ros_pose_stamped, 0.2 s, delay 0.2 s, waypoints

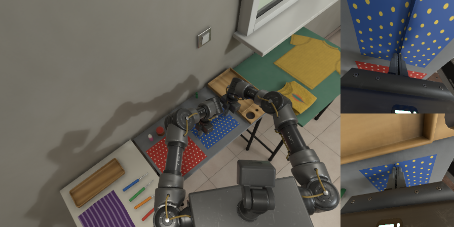R 645 -113 795, -12 22 -97, -87 -50 0, 2. L 545 61 795, -12 21 -97, -87 -49 0, 2. Base. Camera -49 157 2083, 51 4 -86, -13 -98 -12
right_pose: {position: {x: 0.6450, y: -0.1132, z: 0.7951}, orientation: {x: -0.859, y: 0.496, z: 0.109, w: 0.066}}
right_gripper: {position: 0.0018}
left_pose: {position: {x: 0.5451, y: 0.0613, z: 0.7951}, orientation: {x: -0.858, y: 0.499, z: 0.106, w: 0.064}}
left_gripper: {position: 0.0018}
base: {forward: 0.0000, left: 0.0000, turn_left: 0.000}

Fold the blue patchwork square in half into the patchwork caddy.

right_pose: {position: {x: 0.6450, y: -0.1132, z: 0.8651}, orientation: {x: -0.860, y: 0.495, z: 0.108, w: 0.065}}
right_gripper: {position: 0.0030}
left_pose: {position: {x: 0.5451, y: 0.0613, z: 0.8651}, orientation: {x: -0.858, y: 0.497, z: 0.110, w: 0.064}}
left_gripper: {position: 0.0028}
base: {forward: 0.0000, left: 0.0000, turn_left: -0.001}
